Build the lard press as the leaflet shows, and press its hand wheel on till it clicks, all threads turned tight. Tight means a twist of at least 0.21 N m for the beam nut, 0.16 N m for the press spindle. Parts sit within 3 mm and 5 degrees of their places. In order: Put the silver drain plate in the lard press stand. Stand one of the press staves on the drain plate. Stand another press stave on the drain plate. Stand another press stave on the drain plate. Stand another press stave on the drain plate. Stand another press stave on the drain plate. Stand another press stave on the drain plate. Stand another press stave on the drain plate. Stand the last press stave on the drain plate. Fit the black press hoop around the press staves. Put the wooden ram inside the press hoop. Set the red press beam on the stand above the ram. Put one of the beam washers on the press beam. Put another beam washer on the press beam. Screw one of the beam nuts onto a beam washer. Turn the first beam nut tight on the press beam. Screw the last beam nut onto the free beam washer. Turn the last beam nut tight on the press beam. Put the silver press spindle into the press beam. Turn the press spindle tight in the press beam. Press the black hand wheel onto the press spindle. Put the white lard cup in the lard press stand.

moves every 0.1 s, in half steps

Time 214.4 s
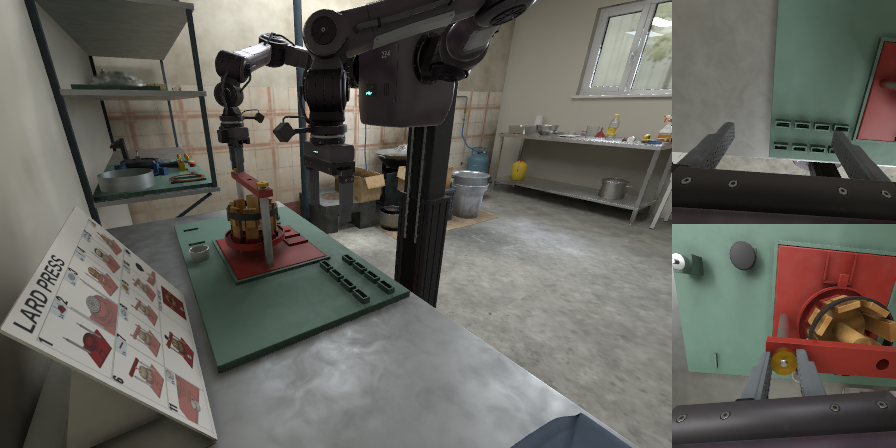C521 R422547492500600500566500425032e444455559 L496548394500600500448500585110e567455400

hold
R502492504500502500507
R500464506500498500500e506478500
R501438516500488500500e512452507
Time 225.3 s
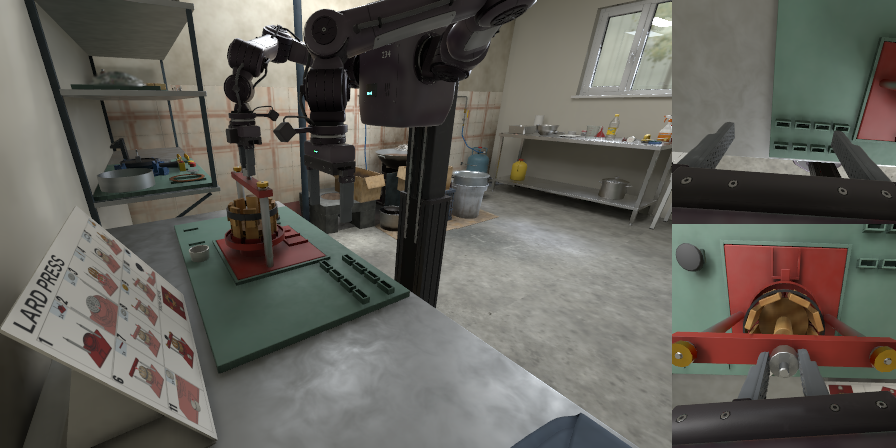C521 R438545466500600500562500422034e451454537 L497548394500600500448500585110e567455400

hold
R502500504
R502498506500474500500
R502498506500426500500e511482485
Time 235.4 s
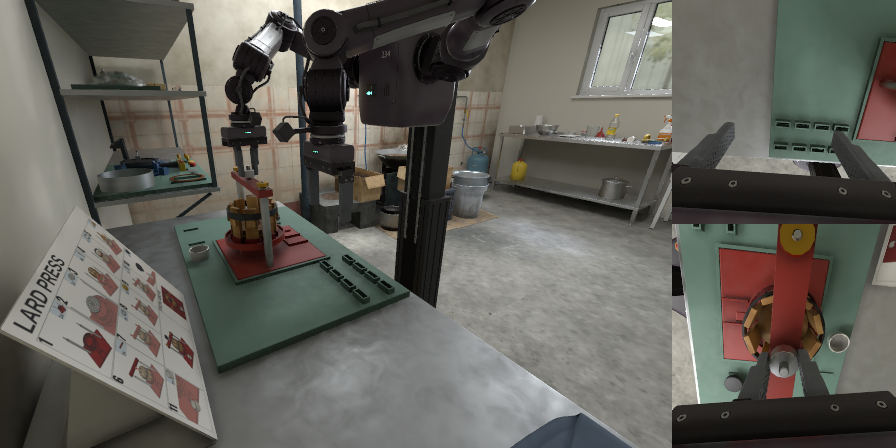C521 R438546466500600500419500441031e455445534 L496548394500600500448500585110e567455400

R500498502498618500500
R500498502498618500500
R500498502498616500500
R500498502498616500500
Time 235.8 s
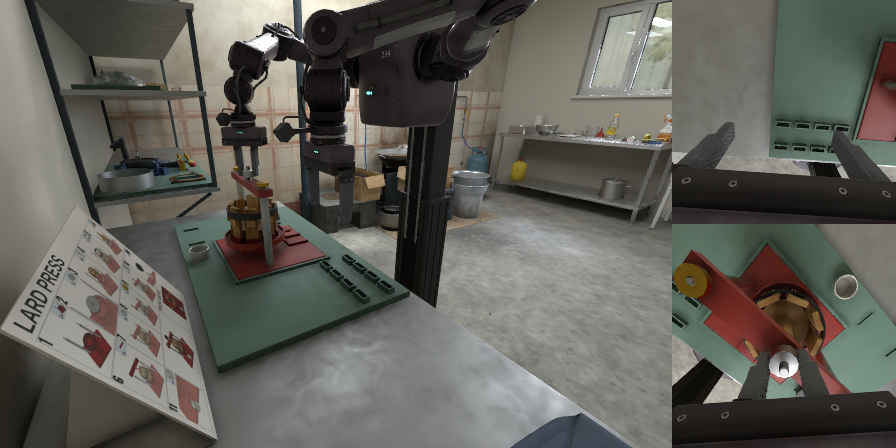C521 R438546466500600500404500527031e452452536 L497548394500600500448500585110e567455400

R500498502498616500500e498514496
R500498502500616500500e504502492
R500498502500616500500e502504496
R500498502498616500500e502504494
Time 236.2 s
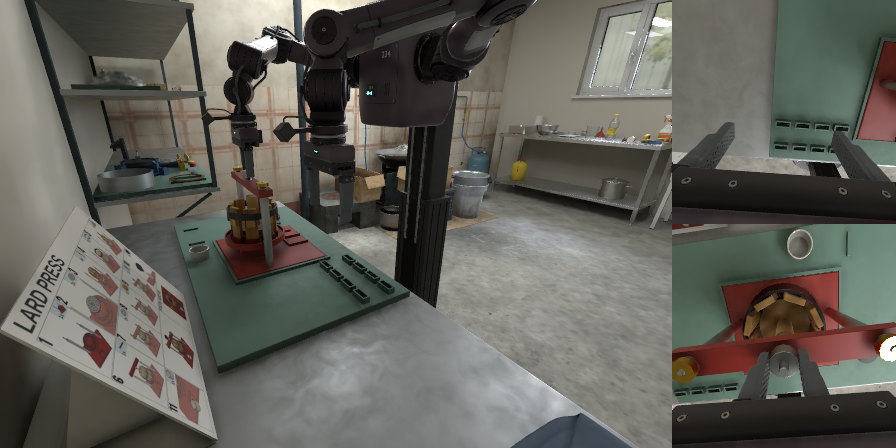C521 R438546466500600500461500592031e451454537 L497548394500600500448500585110e567455400

R500498502500618502500e504500494
R500498502500616502500e504502492
R500498502500616500500e504502492
R500498502500616500500e504502492
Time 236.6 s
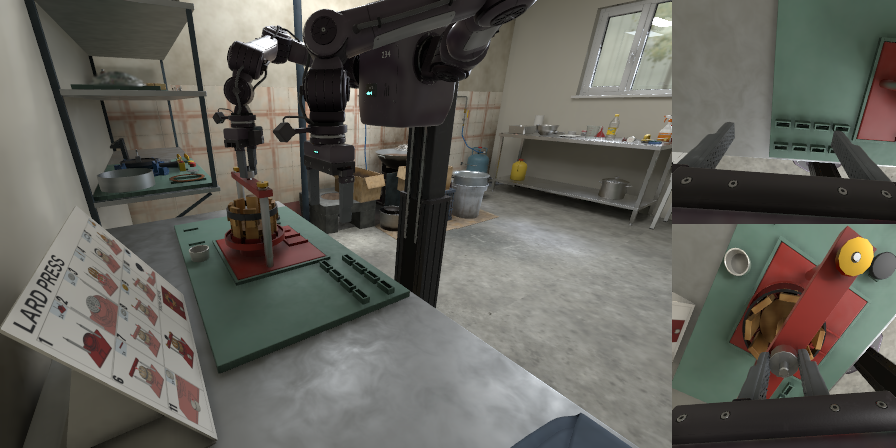C521 R438546466500600500548500588031e451454537 L497548394500600500448500585110e567455400

R500498502500616500500e502506494
R500498502500616500500e502506494
R500498502500616500500e504500492
R500498502500616500500e504500492
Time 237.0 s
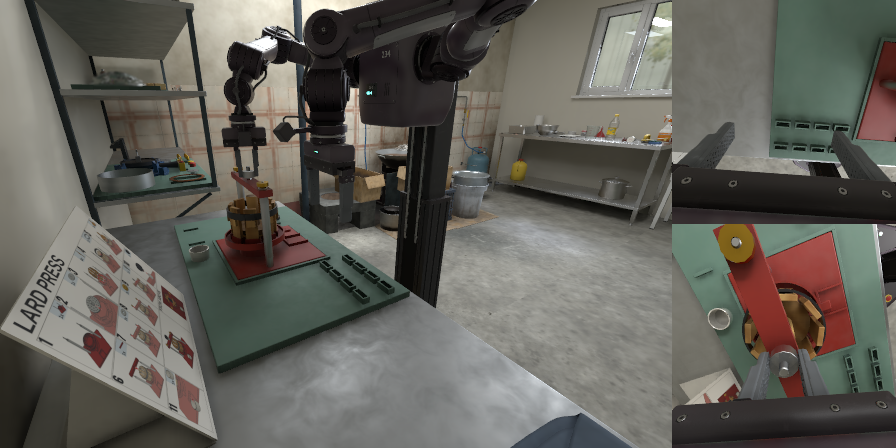C521 R438546466500600500598500518031e451455537 L497548394500600500448500585110e567455400

R500498502500616500500e504502492
R500498502500616500500e504500494
R500498502500616500500
R500498502500608500500e504506490
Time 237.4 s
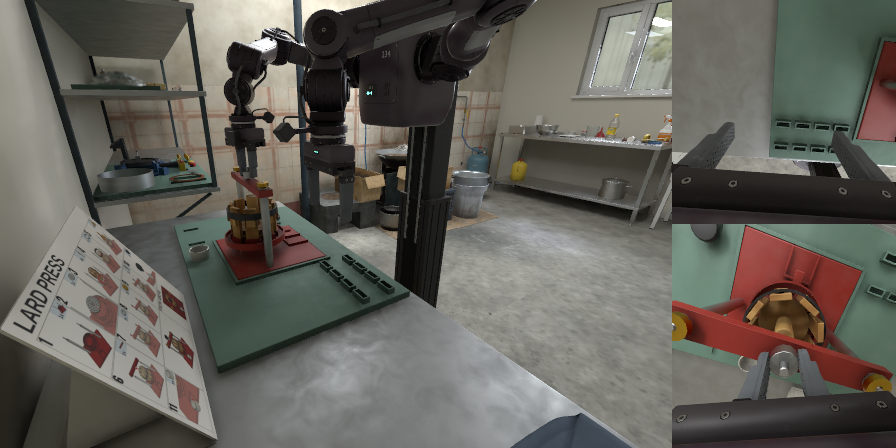C521 R438546466500600500576500435031e450456537 L497548394500600500448500585110e567455400

R500498502500568500500
hold
hold
R500498502500500500500
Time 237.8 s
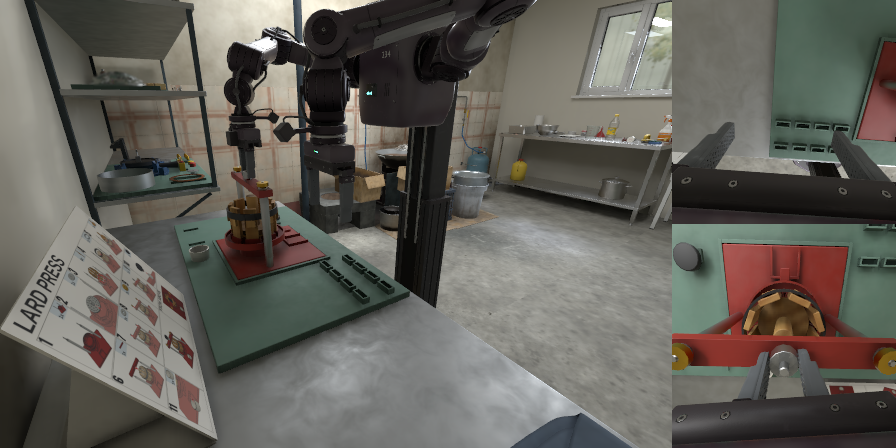C521 R438546466500600500562500421031e451455537 L497548394500600500448500585110e567455400

hold
R500498502500498500510
R500498502500498500507
hold
hold
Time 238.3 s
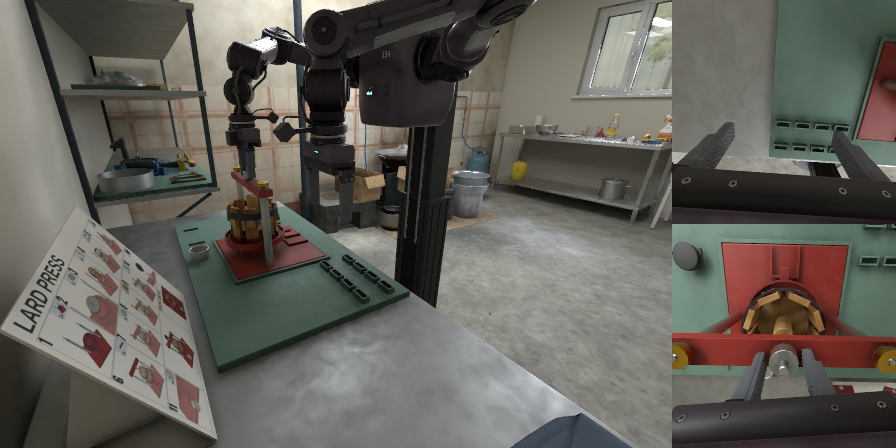C521 R437546466500600500562500421041e451455537 L497548394500600500448500585110e567455400

R502498506500492500500
R504498506500450500500e508486492
R504498506500406500500
R502498504500388500500
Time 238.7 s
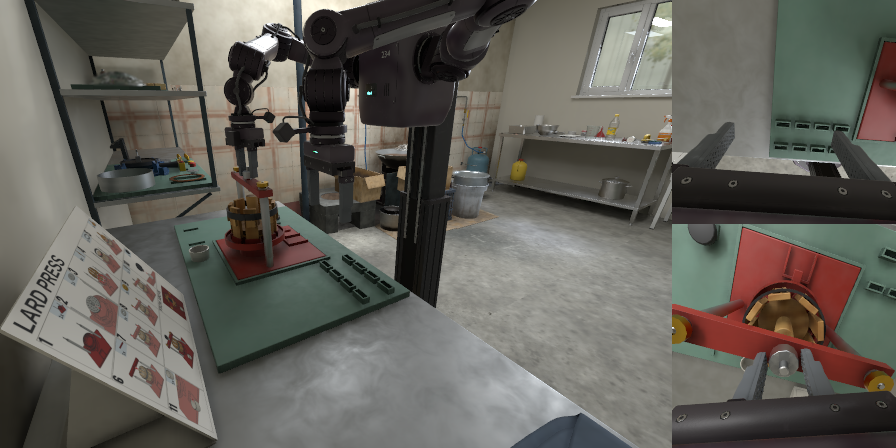C521 R438546466500600500586500449038e452452536 L497548394500600500448500585110e567455400

R500498502500384500500e517472483
R500500504500382500500
R502498504500384500500
R502498504500384500500
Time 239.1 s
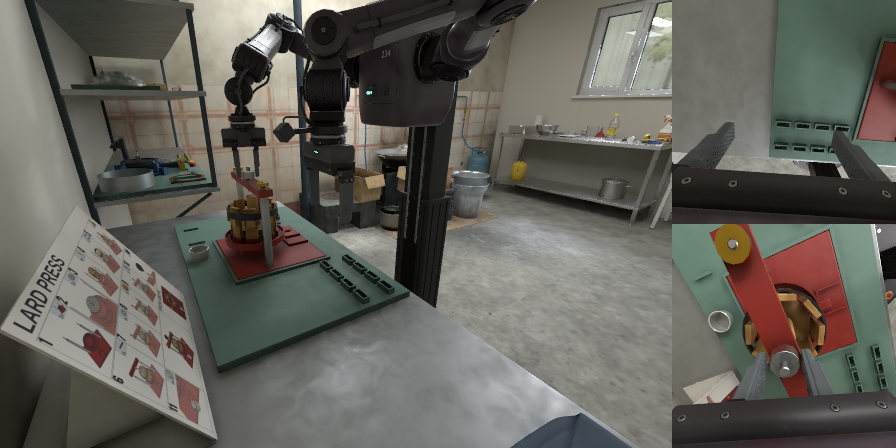C521 R438546466500600500593500536038e455446534 L497548394500600500448500585110e567455400

R500498504500384500500e512488489
R500498504500384500500e504502494
R502498504498384500500e502504494
R502500504498384500500e502504494
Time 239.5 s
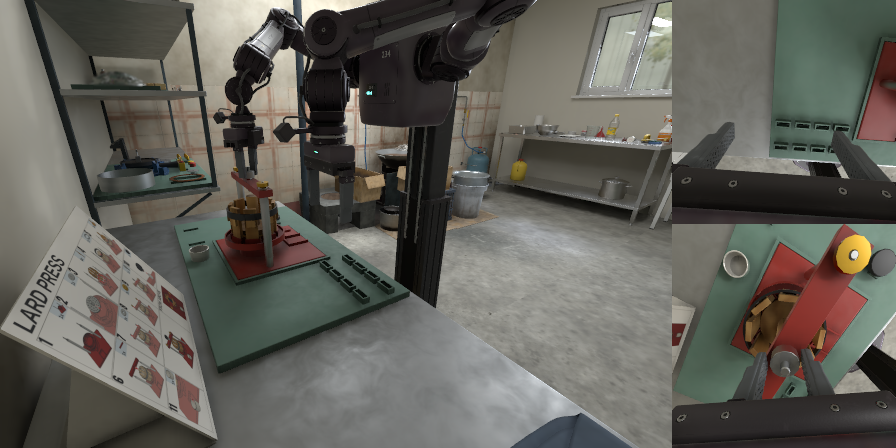C521 R438546466500600500530500595038e456443534 L497548394500600500448500585110e567455400

R500498504500384500500e504504492
R500498504500384500500e504504492
R502498502500384500500e502506492
R502500504500384500500e502504494
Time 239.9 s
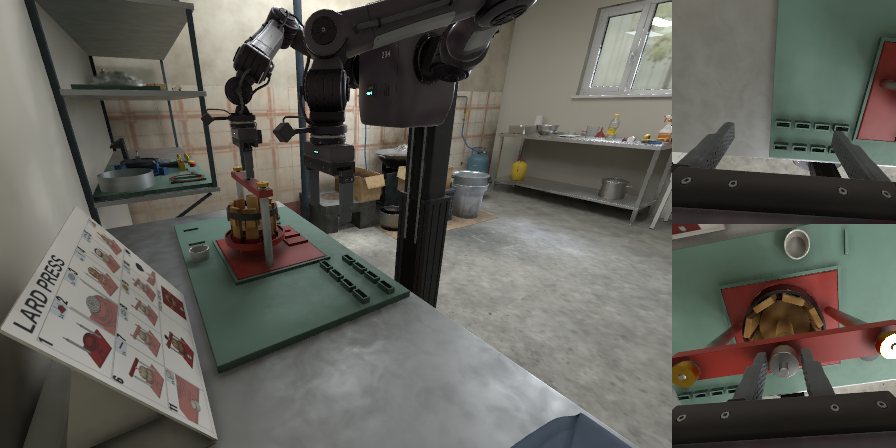C521 R438546466500600500444500583038e457443533 L497548394500600500448500585110e567455400

R502500504498384500500e502502494
R502498504498384500500e502504494
R500498504500384500500e502506494
R500498504500384500500e500510492
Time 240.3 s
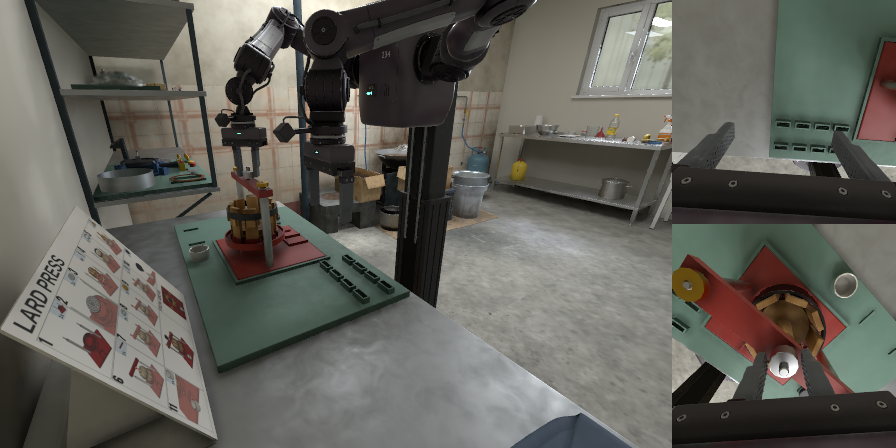C521 R438546466500600500400500508038e457443534 L497548394500600500448500585110e567455400

R502498504500384500500e500506494
R500500504500384500500e502504494
R500500502500384500500e504504492
R502498502500384500500e504504492
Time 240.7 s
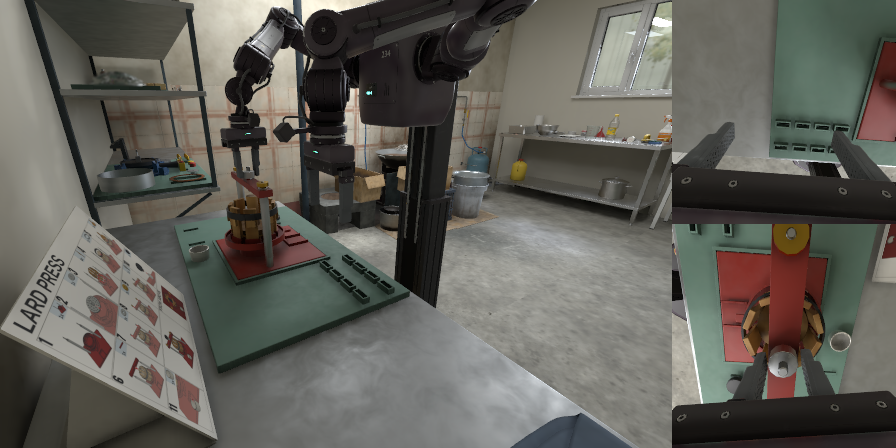C521 R437546466500600500431500427038e457443533 L497548394500600500448500585110e567455400

R502498504500392500462
R502498504500434500500
R500498504498478500500
hold
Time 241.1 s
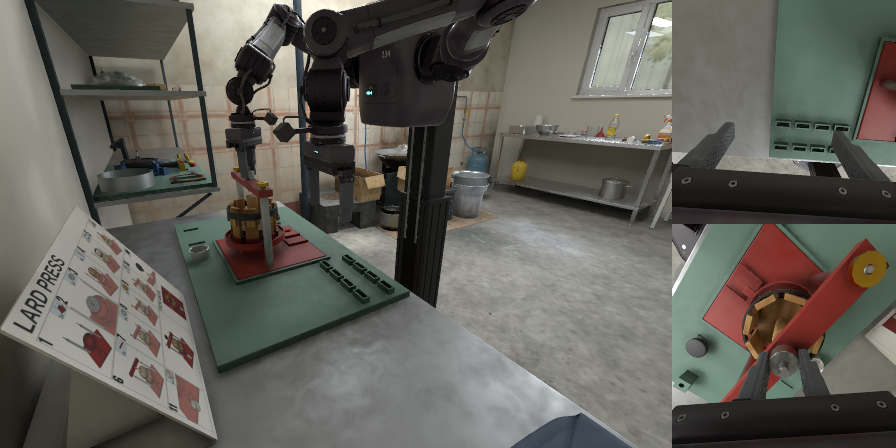C521 R438546466500600500477500403031e458441533 L497548394500600500448500585110e567455400

R500498502500508500500
R500500502500550500500
R500500502498596500500e476542509
R500500502498614500500
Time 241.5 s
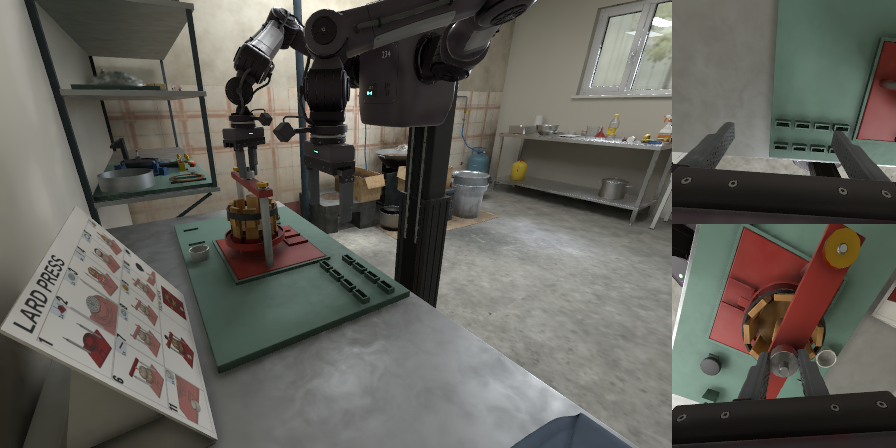C521 R438546466500600500443500418031e455445534 L497548394500600500448500585110e567455400

R500500502498618500500
R500500502498618500500
R500500502500618500500
R500500502500618500500e494526498
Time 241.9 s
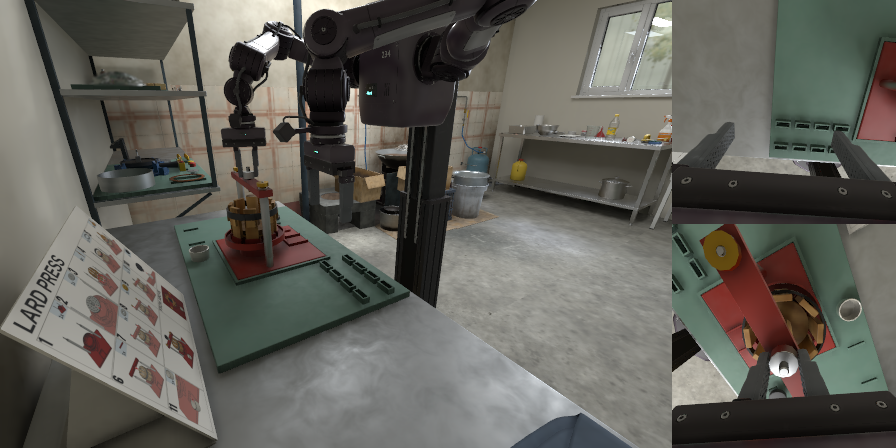C521 R438546466500600500400500494031e452453536 L497548394500600500448500585110e567455400

R500500502498616502500
R500500502500616502500e500514494
R500500502500616500500e502506494
R500500502500616502500e504500494
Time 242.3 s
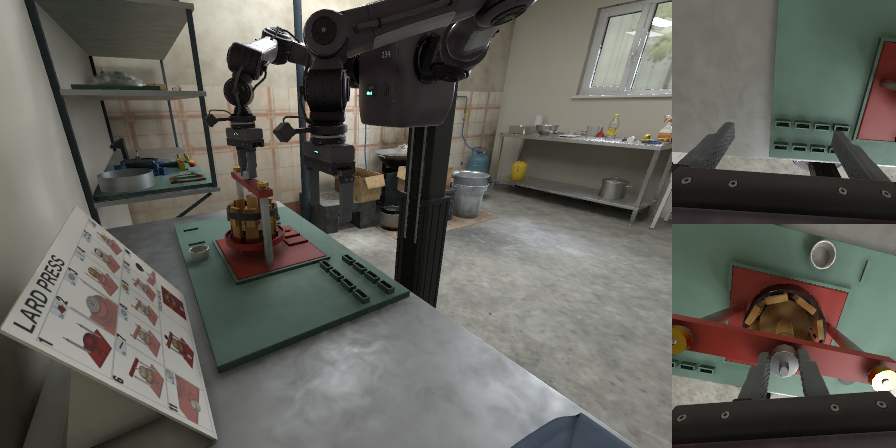C521 R438546466500600500432500574031e451455537 L497548394500600500448500585110e567455400

R500500502500616502500e504500492
R500500502500618500500e504502492
R500500502500618500500e504502492
R500500502500616500500e504502492
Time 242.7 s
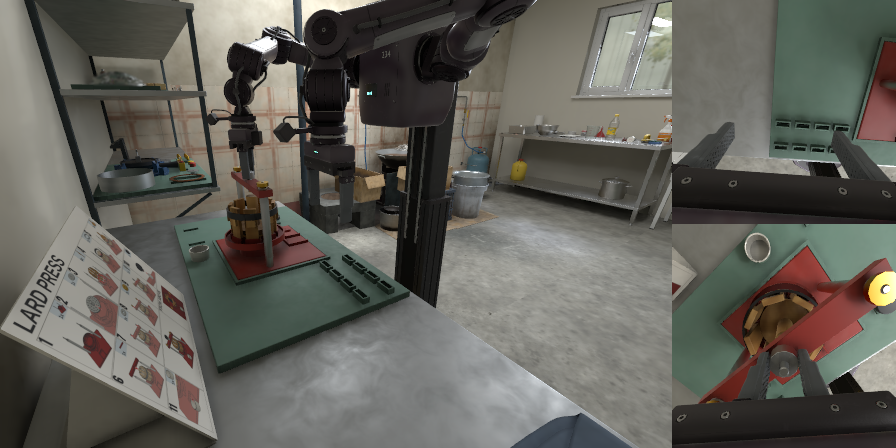C521 R438547466500600500516500599031e451455537 L497548394500600500448500585110e567455400

R500500502500616500500e502508492
R500500502500616500500e502508492
R500500502500616500500e504504490
R500500502500616500500e504502492
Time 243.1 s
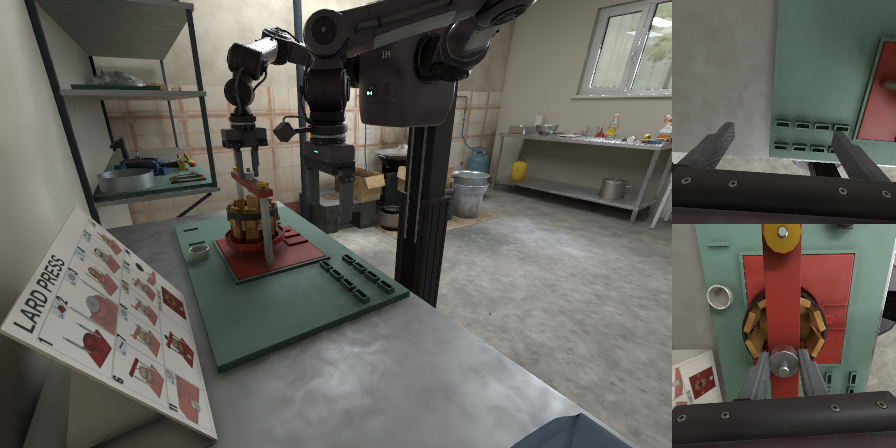C521 R438547466500600500587500549031e451455537 L497548394500600500448500585110e567455400

R500500502500616500500e504502492
R500500502500616500500e505500488
R500500502500616500500e504502492
R500500502500616500500e504504492
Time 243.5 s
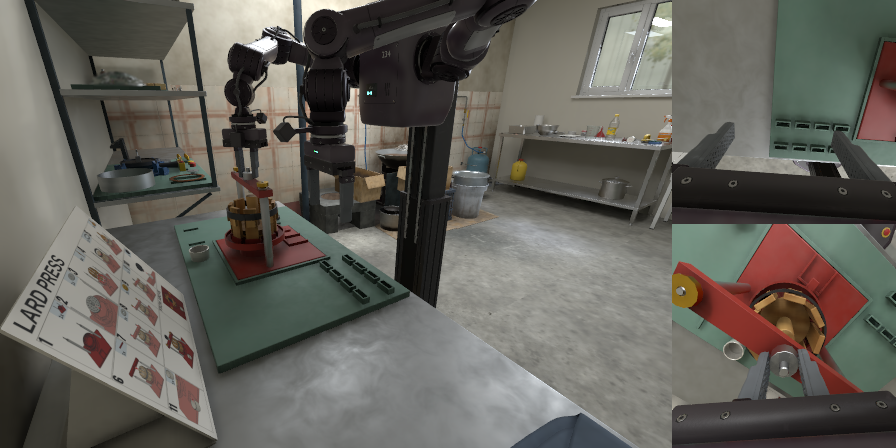C521 R438547466500600500593500463031e451455537 L497548394500600500448500585110e567455400

R500500502500608500500
R500500502500566500500
R500500502500524500500
hold
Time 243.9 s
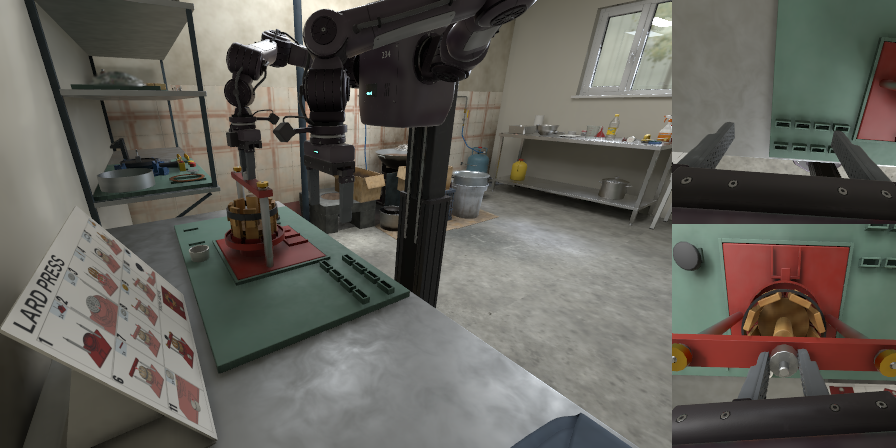C521 R438547466500600500561500421031e450457537 L497548394500600500448500585110e567455400

hold
R500498502500498500510
R500498502500498500507
hold
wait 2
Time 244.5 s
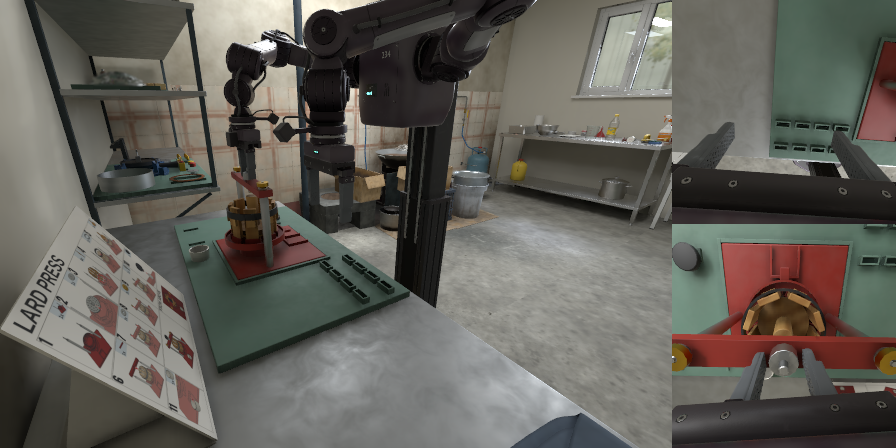C521 R437547466500600500561500421038e450457537 L497548394500600500448500585110e567455400

R502500504
R502500506500490500500
R502498506500450500500e506488494
R502498504500406500500
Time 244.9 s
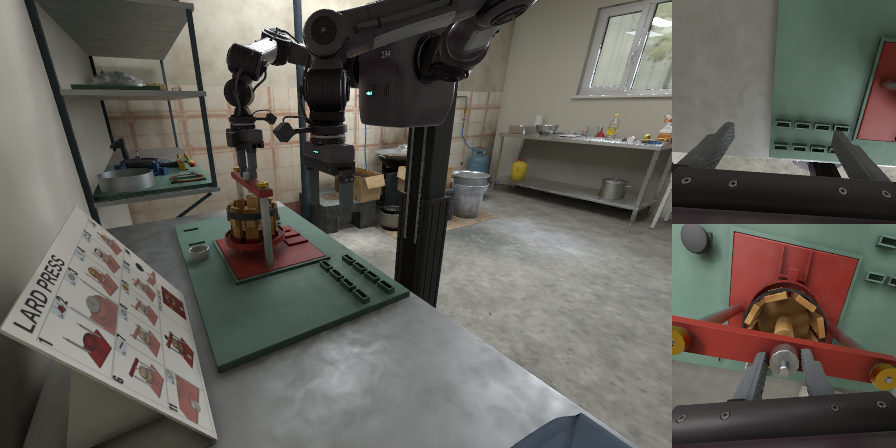C521 R437547466499600500580500440038e451456537 L496548394500600500448500585110e567455400

R502498502500388500500e513476485
R502498504500384500500
R502498504500382500500e515472487
R502500504500384500500
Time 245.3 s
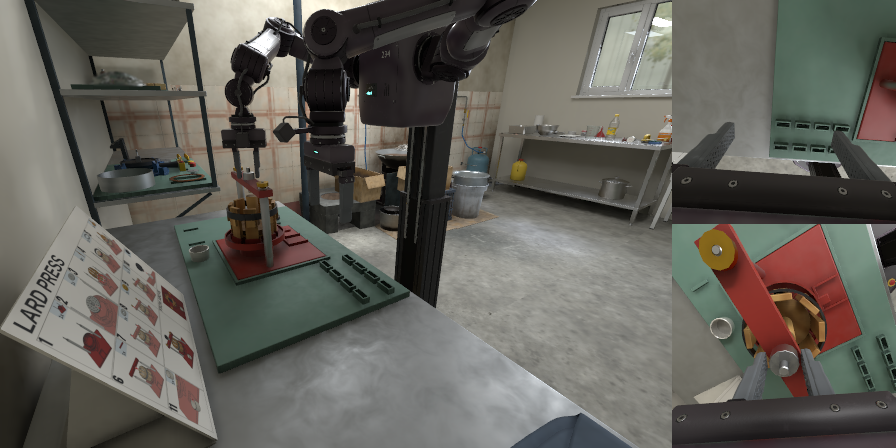C521 R438547466500600500597500526038e453449535 L497548394500600500448500585110e567455400

R500498504500384500500
R500498504500384500500
R502498504500384500500
R502498504500384500500e508496490
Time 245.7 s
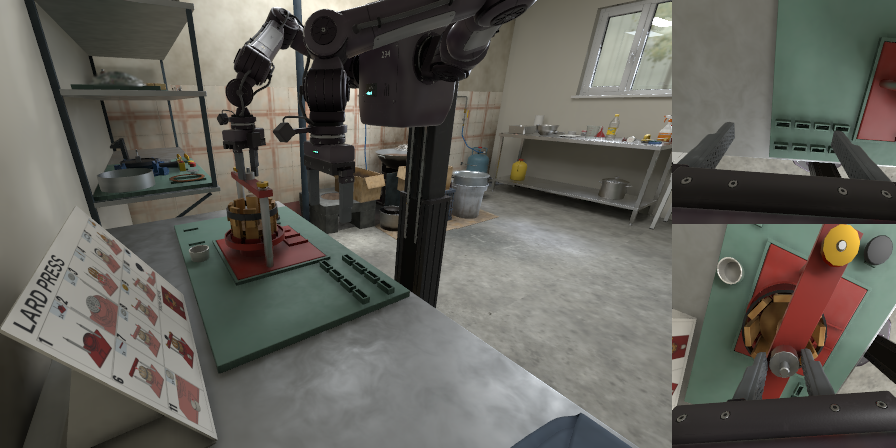C521 R438547466500600500540500591038e457444533 L497548394500600500448500585110e567455400

R500498502500384500500e500508496
R500500504500384500500e498510496
R500500504500384500500e500506496
R502498504500384500500e502506494
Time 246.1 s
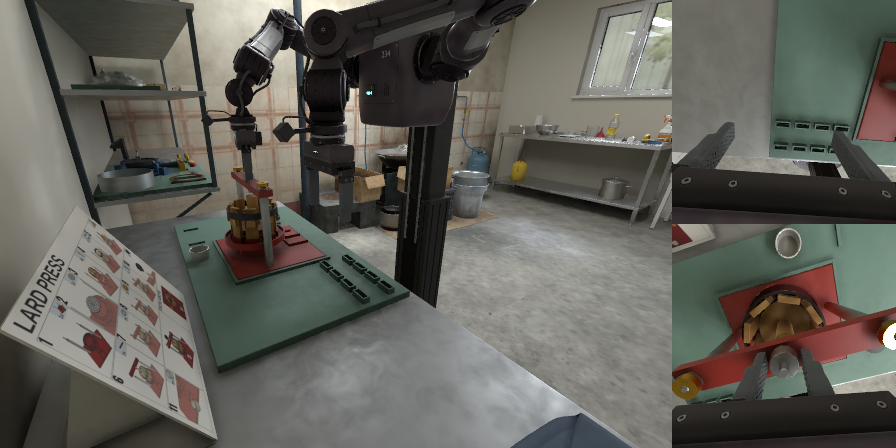C521 R437547466500600500454500589038e456444533 L496548394500600500448500585110e567455400

R502498504500384500500e502504494
R502498502500384500500e502504494
R502498502500384500500e502504494
R502500504500392500462e502504496
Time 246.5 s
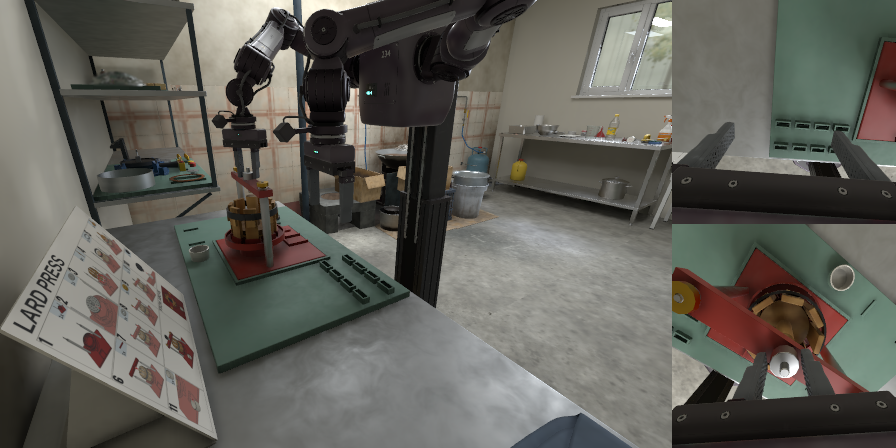C521 R438547466499600500402499521038e456444533 L497548394500600500448500585110e567455400

R500498504500432500500
hold
hold
hold
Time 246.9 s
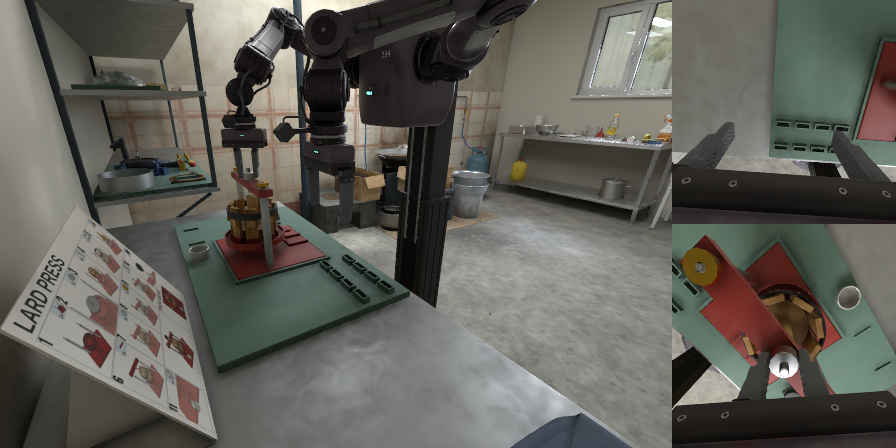C521 R438547466500600500400500501031e457443533 L497548394500600500448500585110e567455400

hold
R500500504498508500500e494516498
R500500504498548500500e482536505
R500500504500590500500
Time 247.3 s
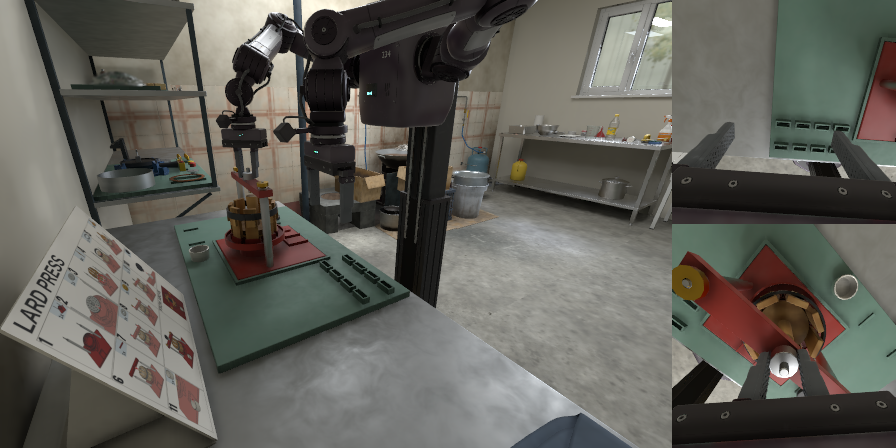C521 R438547466500600500404500526031e455446534 L497548394500600500448500585110e567455400

R500500504500608500500
R502500504498612500500
R502500504498612500500e492524500
R502500504500612500500
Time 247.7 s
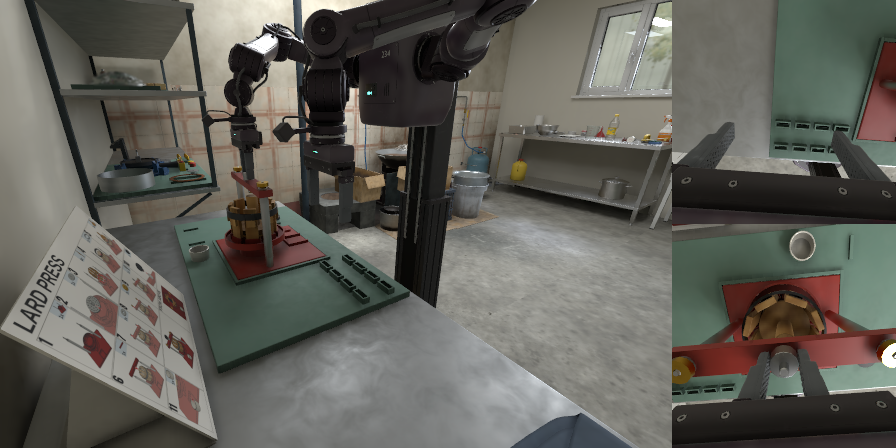C521 R437547466500600500457500590031e452453536 L496548394500600500448500585110e567455400

R502500504500612500500
R502500502498610500500e500512494
R502500502498610500500e504500492
R502500502500612500500e504502494
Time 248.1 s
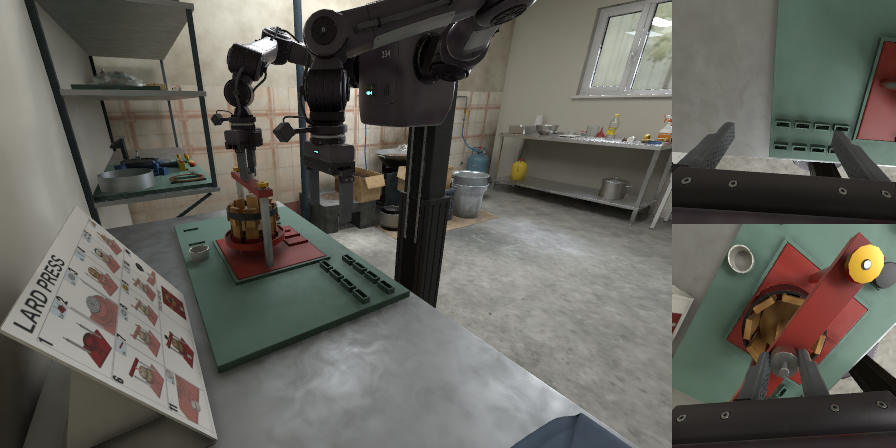C521 R437547466500600500540500591031e451455537 L497548394500600500448500585110e567455400

R502500502498612500500e502504494
R502500502498612500500e502506492
R502500502500612500500e504502492
R502500500500612500500e502508494
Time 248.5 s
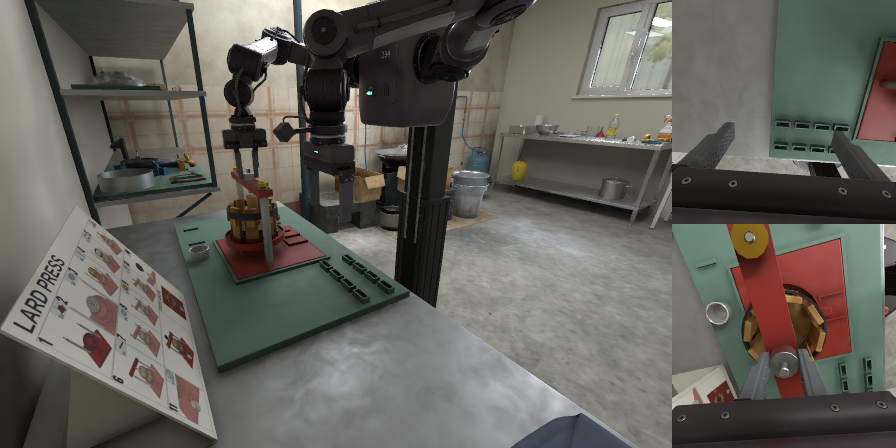C521 R438547467500600500596500529031e451455537 L497548394500600500448500585110e567455400

R502500500500612500500e502506494
R500500500500612500500e504500494
R500500500500612500500e504504492
R500500500500604500500e502504496
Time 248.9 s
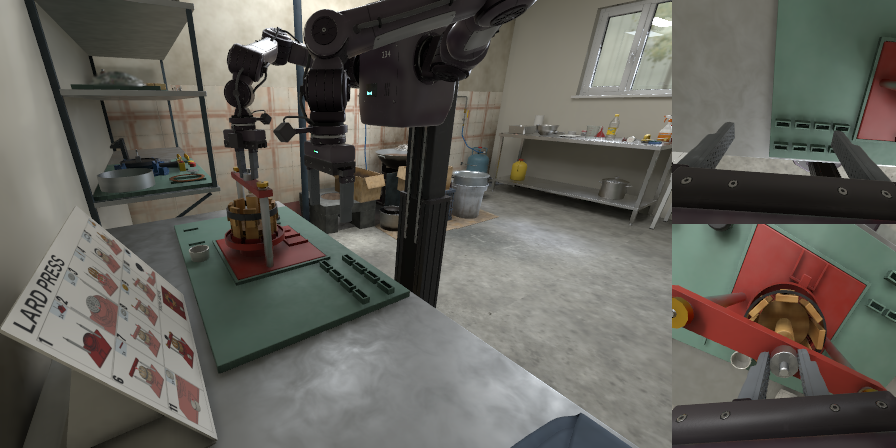C521 R438547466500600500585500448031e451456536 L497548394500600500448500585110e567455400

R500500500500566502500
hold
R502500504498508500500
hold
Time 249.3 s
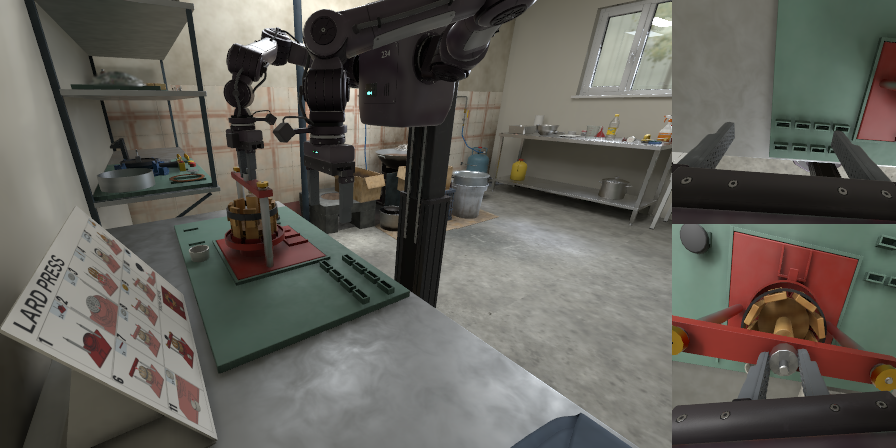C521 R437547466500600500574500433031e451456536 L497548394500600500448500585110e567455400

hold
R502500504500502500510
R502500504500502500508
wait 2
R502494504500502500529
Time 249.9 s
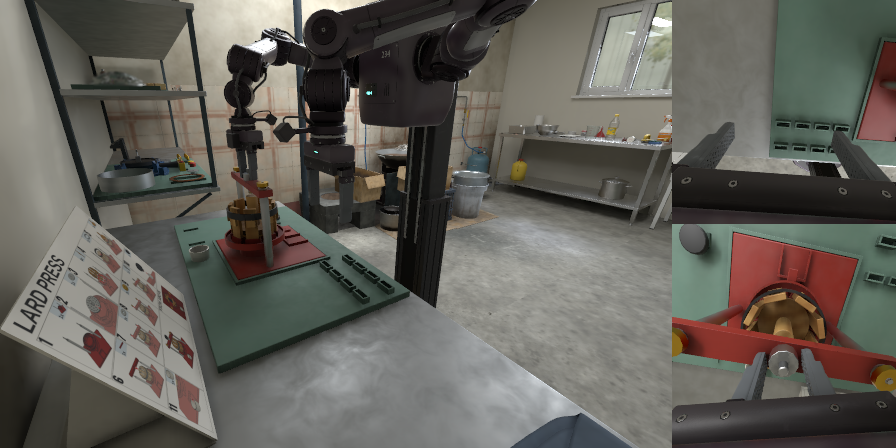C521 R438548466500600500574500432039e451456537 L497548394500600500448500585110e567455400

R504466510500498500500e504478504
R511440522500490500500e507448518
R527444555500470500500e496444550
R540468590500452500500e486456581
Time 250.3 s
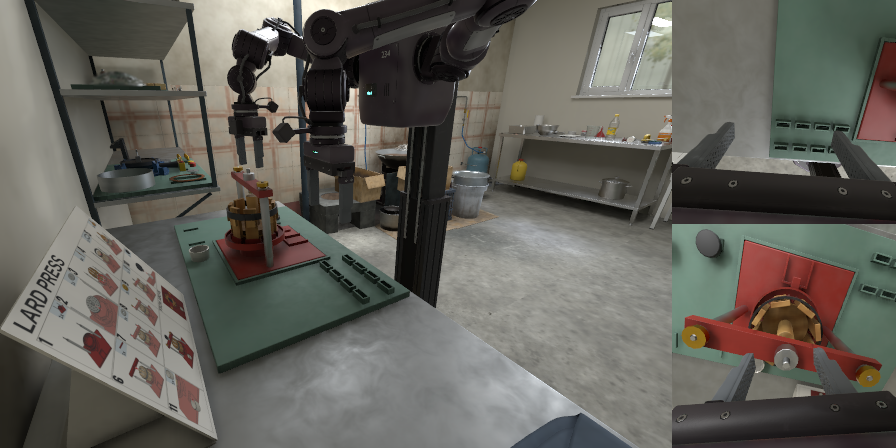C521 R440538471500600500581500441070e450447543 L497548394500600500448500585110e567455400

R539500608500442500500
R531528613500438498500
R519548609500438498500
R507558604500440500500
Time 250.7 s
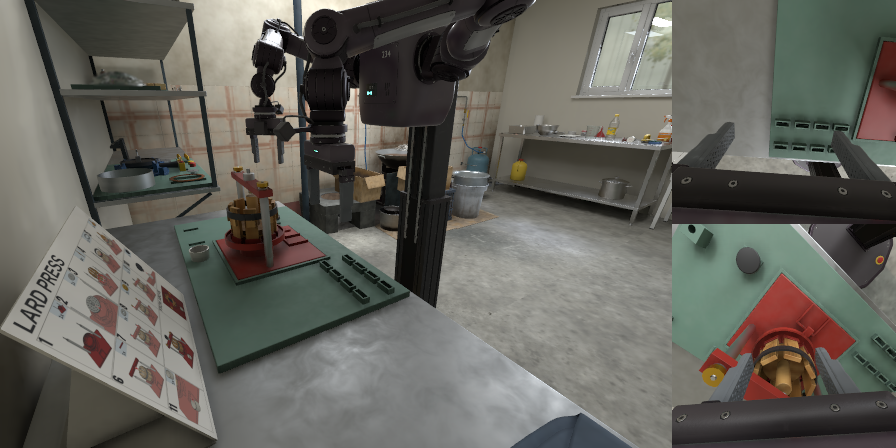C521 R447543495500600499599500483070e446445565 L496548394500600500448500585110e567455400

R496566598500444500500
R488572593500448500500e493540562
R482578585500452500500e491562564
R478586579500456500500e493578562
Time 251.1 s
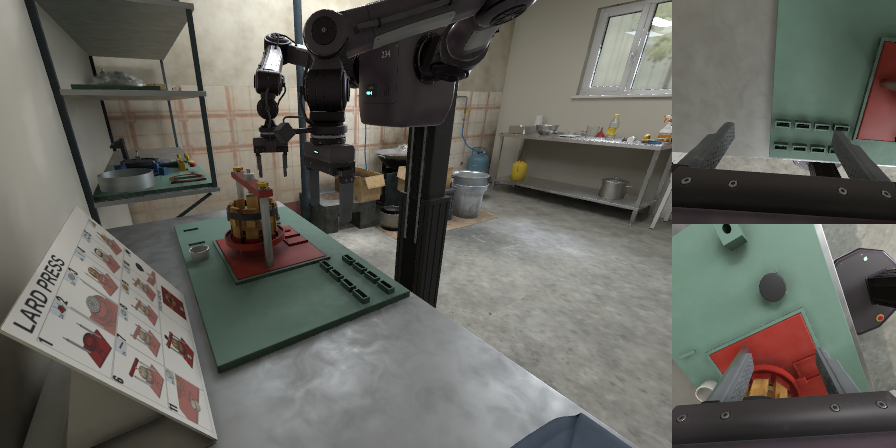C521 R444559515500600499597500524070e444454581 L497548394500600500448500585110e567455400

R473592571500460500500e498582550
R473596561500466502500e502580536
R478602547500474502500e501570520
R483604533500480500500e500560496
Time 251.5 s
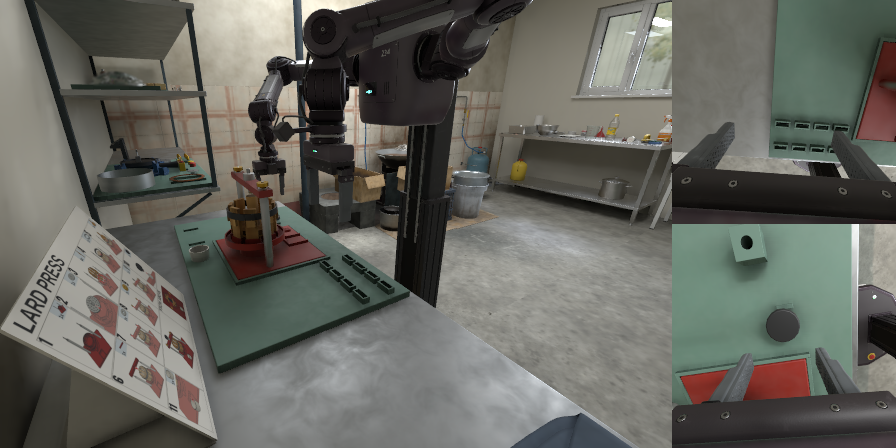C521 R438582529500600500588500548070e445470590 L496548394500600500448500585110e567455400

R491588516500488500500e499558488
R498566506e499544484
R504536502e499526488
R502508500
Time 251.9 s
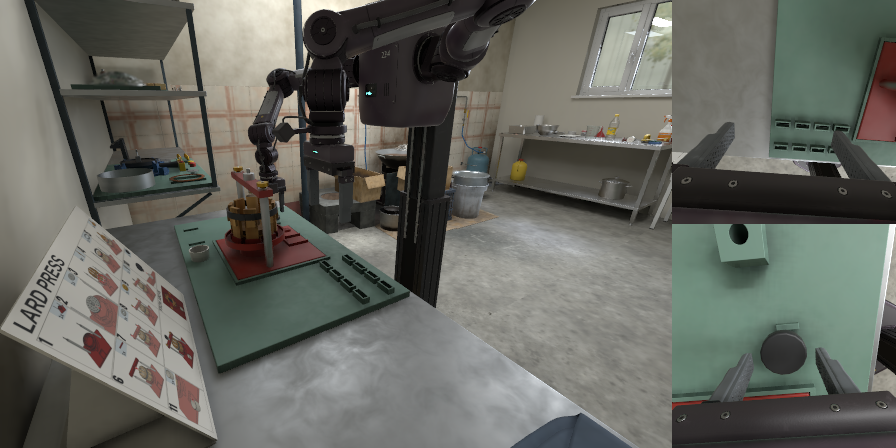C521 R437597531500600500585500553070e445480589 L496548394500600500448500585110e567455400

R502498502
hold
R502502502
R502524500
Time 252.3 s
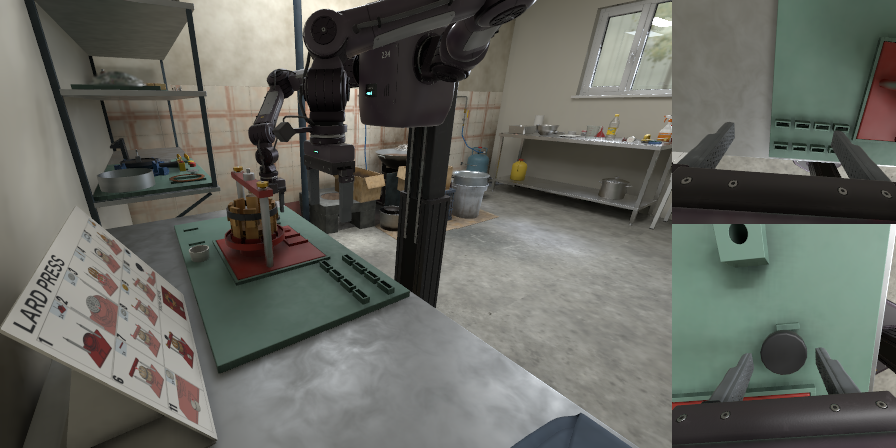C521 R437597531500600500585500552070e445480589 L496548394500600500448500585110e567455400

R502546500500500502460
R502534500500500502460
R502510500500500500460
hold
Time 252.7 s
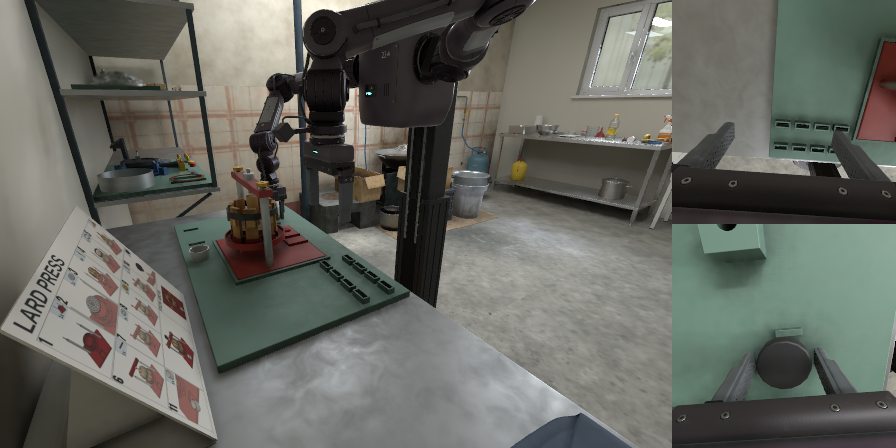C521 R437604531500600500585500552059e445484586 L496548394500600500448500585110e567455400

R502498502500500500460
R502498502500500500490
R500492502500500500490
R500464500500500500490
